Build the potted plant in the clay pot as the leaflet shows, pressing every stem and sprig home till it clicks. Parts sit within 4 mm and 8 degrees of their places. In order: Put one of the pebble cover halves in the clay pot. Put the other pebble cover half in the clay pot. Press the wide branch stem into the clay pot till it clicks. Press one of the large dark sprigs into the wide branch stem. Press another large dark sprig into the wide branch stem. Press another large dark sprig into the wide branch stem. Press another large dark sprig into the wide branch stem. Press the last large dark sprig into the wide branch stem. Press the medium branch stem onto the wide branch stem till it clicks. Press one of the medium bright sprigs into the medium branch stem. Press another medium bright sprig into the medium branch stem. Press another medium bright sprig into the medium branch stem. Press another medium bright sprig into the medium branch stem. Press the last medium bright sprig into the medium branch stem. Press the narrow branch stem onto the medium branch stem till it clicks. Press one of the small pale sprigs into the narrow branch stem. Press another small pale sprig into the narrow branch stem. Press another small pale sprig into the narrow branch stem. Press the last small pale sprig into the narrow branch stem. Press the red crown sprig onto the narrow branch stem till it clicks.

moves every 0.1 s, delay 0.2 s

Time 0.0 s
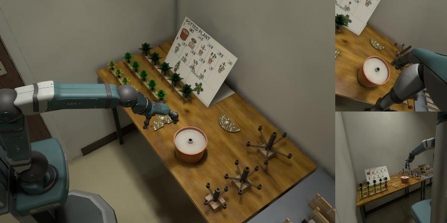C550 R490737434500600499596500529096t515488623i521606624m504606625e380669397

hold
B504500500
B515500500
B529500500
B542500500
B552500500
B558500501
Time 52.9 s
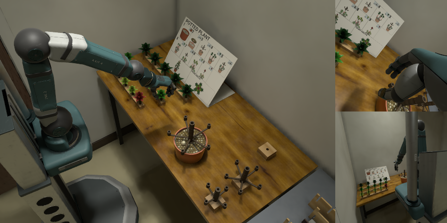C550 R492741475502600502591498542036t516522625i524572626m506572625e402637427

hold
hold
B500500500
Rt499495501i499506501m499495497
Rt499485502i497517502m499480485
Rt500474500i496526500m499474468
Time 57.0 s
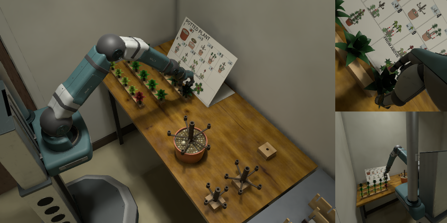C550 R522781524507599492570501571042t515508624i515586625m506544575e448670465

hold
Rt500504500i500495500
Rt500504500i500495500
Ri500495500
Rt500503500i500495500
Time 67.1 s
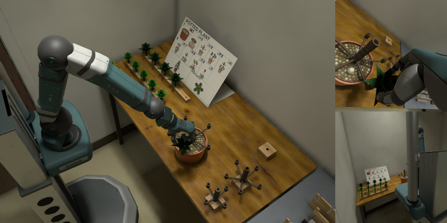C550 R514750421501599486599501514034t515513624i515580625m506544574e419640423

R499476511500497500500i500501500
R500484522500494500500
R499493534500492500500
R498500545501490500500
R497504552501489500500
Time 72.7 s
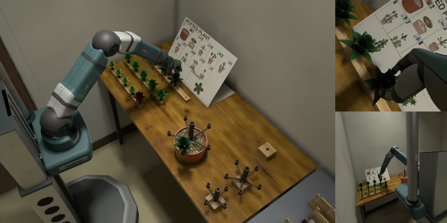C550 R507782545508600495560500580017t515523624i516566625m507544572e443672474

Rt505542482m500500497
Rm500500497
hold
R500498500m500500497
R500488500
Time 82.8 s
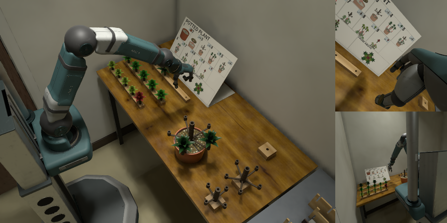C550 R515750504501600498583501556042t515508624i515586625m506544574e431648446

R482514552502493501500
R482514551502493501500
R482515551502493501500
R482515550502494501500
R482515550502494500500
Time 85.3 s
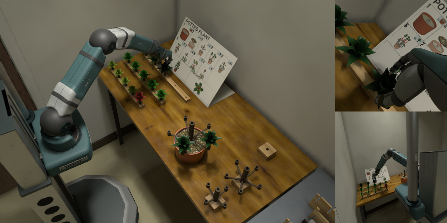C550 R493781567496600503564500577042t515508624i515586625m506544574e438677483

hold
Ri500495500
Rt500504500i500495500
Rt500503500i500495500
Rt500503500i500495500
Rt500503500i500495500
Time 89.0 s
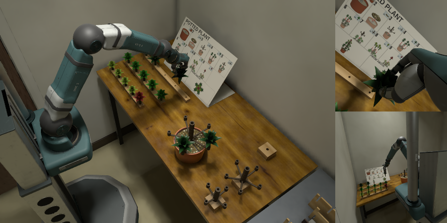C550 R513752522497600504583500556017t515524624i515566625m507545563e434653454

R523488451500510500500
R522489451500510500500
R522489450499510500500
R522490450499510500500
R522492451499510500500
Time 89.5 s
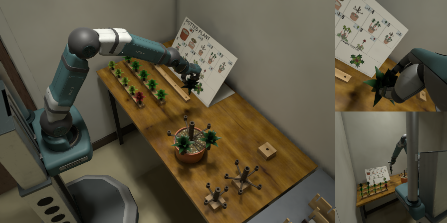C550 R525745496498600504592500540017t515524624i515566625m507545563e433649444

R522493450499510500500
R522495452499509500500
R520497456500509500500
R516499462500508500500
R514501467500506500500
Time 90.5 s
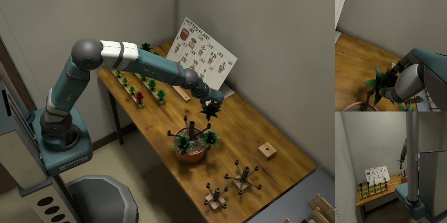C550 R543742456498600504599501512017t515524624i515566625m507545562e439649432

hold
hold
R501502500
R501505500
R501506500500500499500
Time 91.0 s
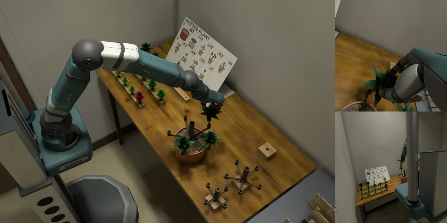C550 R544742455499600504599501511018t515523624i516567625m507545561e439649432

R500505500
R500505500
R500506500
R500507500
R500506500
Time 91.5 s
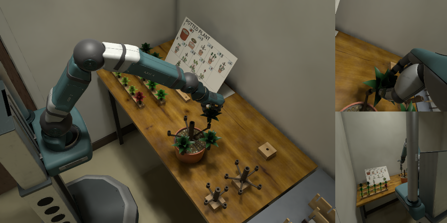C550 R544745455500600504599500512018t515523624i516567625m507545561e440650432

R500504500
hold
hold
hold
R500503500499499500500
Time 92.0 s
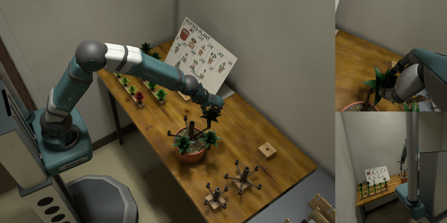C550 R544747455500600504599500512018t515523624i516567625m507545561e441651432

R500506500498498500500
R500507500499498500500
R500507500
R500507500
R500509500t503525493i503477492m500500501
R500511500t503529491i504473490
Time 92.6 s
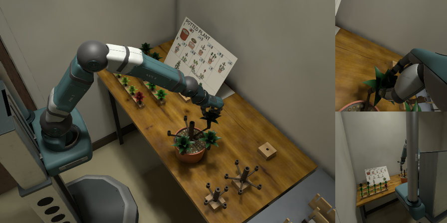C550 R544750455500600503599500514018t515523624i516566625m507545561e442652432

R500512500t504533488i505470487
R499509500t504535486i506468485
Rt504538484i506464482
Rt505540482i507462480
hold
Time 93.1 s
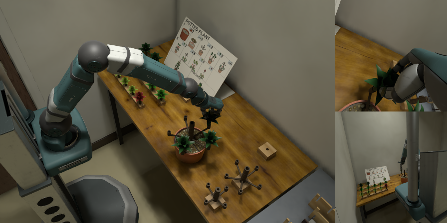C550 R544751455500600503599499514014t515526623i515565625m507545562e443652433

R501507500
R501504500
R500500500
R500498500
R500497500
Rt504534487i506467485
Rt503527491i504474490m500501498
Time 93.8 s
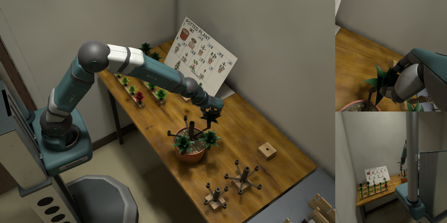C550 R544751455500600503599500514014t515526624i516565625m507545562e442652433

Rt502519494i503480493
Rt501517495i503482494m500501499
R500498500m500500501
R500493500
R500488500
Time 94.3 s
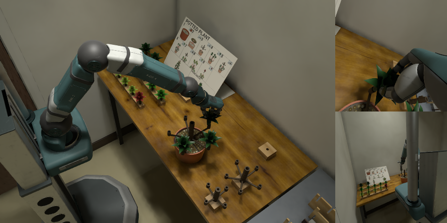C550 R544750455500600503599500514015t515525624i515565625m507546561e442652433

R500486500
R500488500
R500494500
R500498500
hold
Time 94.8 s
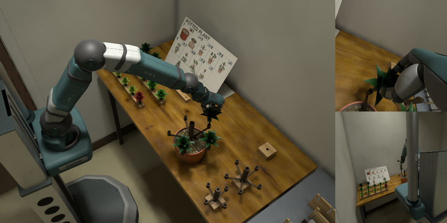C550 R544745455500600503599500514016t515525624i515565625m507546562e440650432

hold
R500502499
R500504499500500499500
R500505500
R499505500501501500500
R500505500
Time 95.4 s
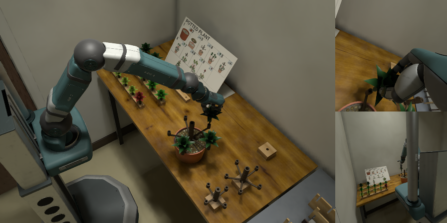C550 R544745455500600503599499514016t515525624i515565625m507546562e440650432

R500506500
R500506500
R500506500
hold
R500501500
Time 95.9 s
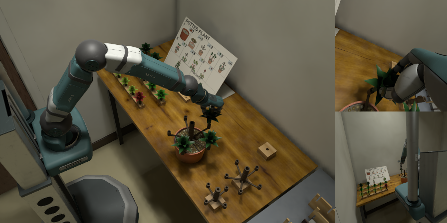C550 R544748455500600503599499513016t515525624i515565625m507546562e441651432

hold
hold
R500503500499499499500
R500507500
R500508500
R500508500
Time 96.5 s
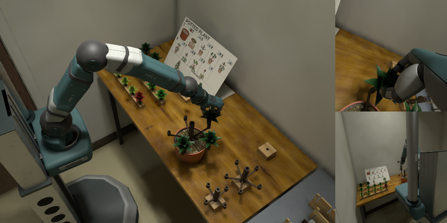C550 R544750455501600503599499513016t515525624i515565625m507546562e442651432

R500509500t501520494i504480493m500500501
R500512500t501525493i504476491
R500515500t502529490i505472488
R500517500t503533488i505469486
Rt504537486i507465483
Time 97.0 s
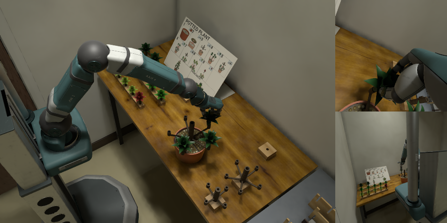C550 R544752455501600503599498514016t515524623i515565625m507546562e443652433

R501517499t505540483i508462480
hold
hold
R501510499
R501503499
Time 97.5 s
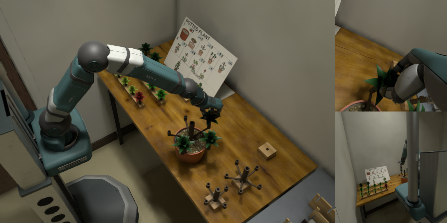C550 R544752455501600503599499514014t515526623i515564625m507546563e443652433

R501500499
R500497499
hold
Rt504536485i507466483
R500497500t505540483i508462480
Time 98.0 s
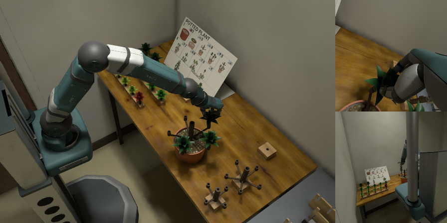C550 R544751455500600503599499514014t515526623i515564625m507546563e442652433

hold
Rt503531489i506470487
Rt501511497i502489497
Rt500499500i500501500
Rt500497500i500503500
Rt500496500i500505500
Rt500488500i500514500m500499505
Rt500488500i500515500m500499506
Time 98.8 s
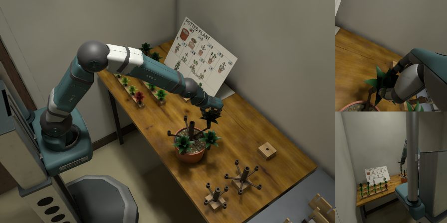C550 R544751455501600503599498514020t515522624i515568625m507546563e442652433

Rt500493500i500508500m500500506
Rt500499500m500500506
Rt500502500m500499505
Rm500499504
hold
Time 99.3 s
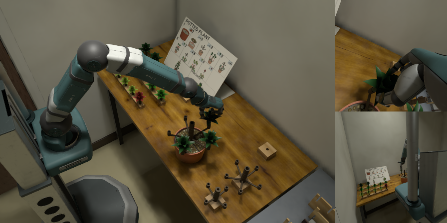C550 R544751455501600503599498514036t515512624i515581625m507545571e442652432

hold
R500487500t500495500i500505500
R500473500
R498468504500499500500
R496471509500498500500
R491478520500496501500i500501500
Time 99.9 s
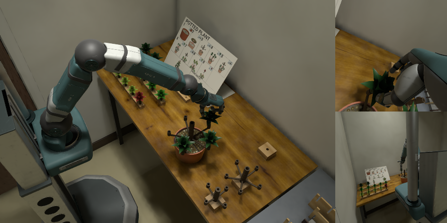C550 R544745455501600503599498514039t515510624i515584625m507544574e439650432

R485486531500493501500
R480494541500491500500
R478499547500490500500
R477503550500490500500
R476506551500489501500
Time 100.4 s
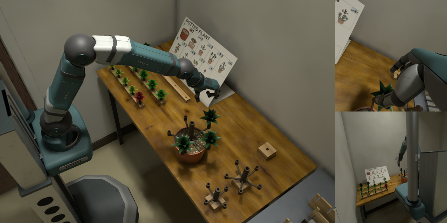C550 R538735467501600502597499523042t515508624i515586625m507544574e433646434

R475508551500489501500
R475510551500489500500
R476511552501490500500
R476511552501490500500
R476512551500489500500
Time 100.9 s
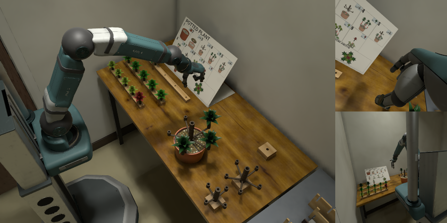C550 R525738493500600502590499543042t515508624i515586625m507544574e430646442

R475512550500489500500
R475513551500490501500
R475514550500491501500
R476514550501491500500
R475515550501490500500
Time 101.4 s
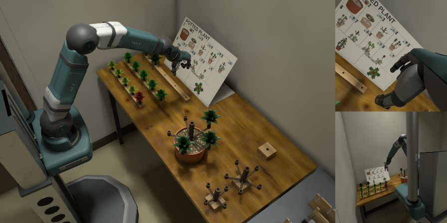C550 R512745520499600501580500560042t515508624i515586625m507544574e431650452

R475515549500491500500
R476516549500491500500
R476516549501491500500
R476517549501492500500
R476517548500492500500
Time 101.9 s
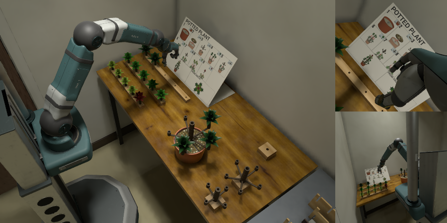C550 R500753546499600501569500573042t515508624i515586625m507544574e432657465

R476518547500492500500
R477518546501493500500
R478517543501493500500
R481516538501494500500
R484514532501495500500
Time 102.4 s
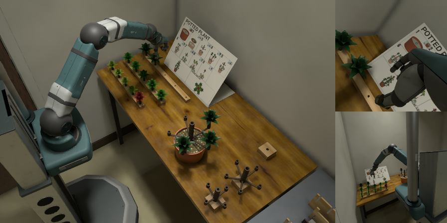C550 R487763571498600500557501582042t515508624i515586625m507544574e432669480

R488513524501497500500
R491510517501498500500
R495506510
hold
hold
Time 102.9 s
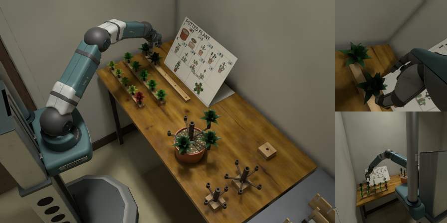C550 R480770587498600500550501587042t515508624i515586625m507544574e431680489

hold
R499507500
R499515500500499500500
R499519500
R500518500
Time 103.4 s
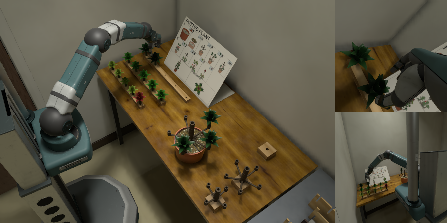C550 R479773588498600501550500587042t515508624i515586625m507544574e431682490

R500516499
R500512499
R500507500
hold
R500500500500500500500
